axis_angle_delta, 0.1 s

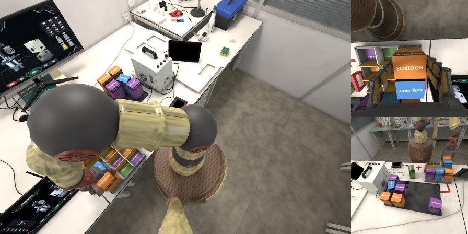R 335 302 144, 0 0 -100, 10 100 0, 91. Base. Camera 7 142 955, 23 -38 -89, -85 -53 0

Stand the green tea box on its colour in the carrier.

position: 0.1 0.0 3.0; rotation: -0.68 0.73 -0.05 0.1; gripper: 7.4
base: 0.0 0.0 0.0
